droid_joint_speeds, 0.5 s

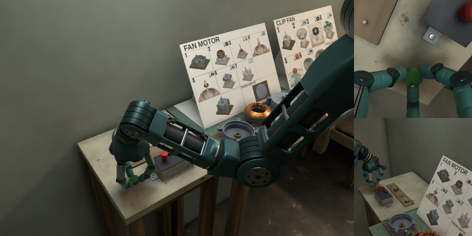R joints -41 19 99 -29 -89 -138, 447 250 39, 0 0 -100, -99 13 0, 22, tips 0 -19 152, 17 10 152, -17 10 152. Torso joints 704. Base. Camera -24 519 606, 61 -55 -57, -68 -74 -1

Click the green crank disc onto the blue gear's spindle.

[0.01, 0.02, 0.09, 0.00, -0.10, -0.05, 0.95, 0.000, 0.000, 0.000, 0.000, 0.000, 0.000, 0.000, 0.000, 0.000, 0.000, 0.000, 0.000, 0.000]
